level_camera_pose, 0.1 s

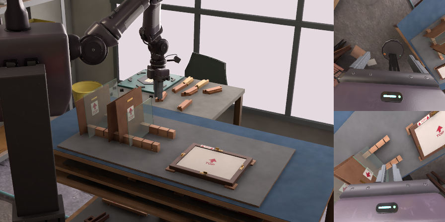R -32 781 1888, 0 100 -10, 51 -8 -85, 18. L -677 563 1811, 0 100 0, 96 0 27, 110. Base. Camera 1005, 0 41 91, 100 0 0
R492695722500600490551492415018 L331641703500600500596500527110 B500500500

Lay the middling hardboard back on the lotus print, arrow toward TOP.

R481691729500600494564495423018
